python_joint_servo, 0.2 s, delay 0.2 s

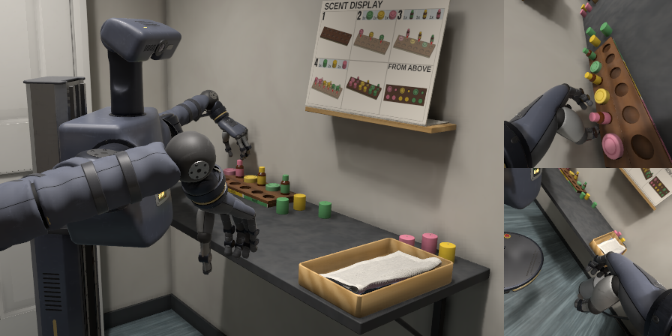R joints 83 105 -63 131 128 -75 -39, 304 -323 973, 0 0 -100, 39 92 0, 62, tips 15 9 125, 21 85 125, 4 85 126, -13 86 122, -27 88 109. L joints 112 116 -86 60 106 -91 -89, 199 773 907, 13 21 -97, -86 51 0, 43, tips 15 -18 124, 24 -76 125, 6 -76 125, -10 -40 66, -21 -39 60. Torso joints 571. Base. Camera 436 -1190 1342, -9 97 -24, 100 9 1
right.servo_j([1.456, 1.834, -1.108, 2.281, 2.233, -1.307, -0.684])
right.gripper.move(0.062)
right.move_thumb(0.015, 0.009, 0.125)
right.move_index(0.021, 0.085, 0.125)
right.move_middle(0.004, 0.085, 0.126)
right.move_ring(-0.013, 0.086, 0.122)
right.move_little(-0.027, 0.088, 0.109)
left.servo_j([1.951, 2.020, -1.504, 1.047, 1.858, -1.584, -1.556])
left.gripper.move(0.043)
left.move_thumb(0.015, -0.018, 0.124)
left.move_index(0.024, -0.076, 0.125)
left.move_middle(0.006, -0.076, 0.125)
left.move_ring(-0.010, -0.040, 0.066)
left.move_little(-0.021, -0.039, 0.060)
torso.move(0.571)
base.move(0.000, 0.000, 0.000)

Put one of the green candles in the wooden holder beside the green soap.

right.move_index(0.021, 0.086, 0.125)
right.move_middle(0.004, 0.086, 0.126)
left.servo_j([1.942, 2.022, -1.482, 1.054, 1.855, -1.598, -1.547])
base.move(0.000, 0.000, -0.001)
